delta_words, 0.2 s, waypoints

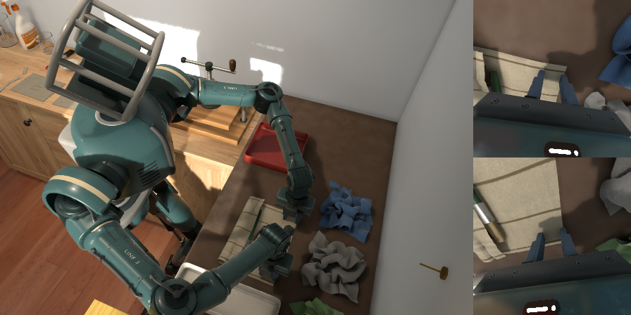R 99 1004 435, -1 100 0, 92 1 -40, 30. L 186 1004 624, 1 100 1, 91 0 -41, 30. Base. Camera 1017, 0 75 66, 100 -1 0

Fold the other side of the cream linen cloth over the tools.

R down 2 tipleft 1 close 3 L down 2 tipaway 0 close 3 B499500500
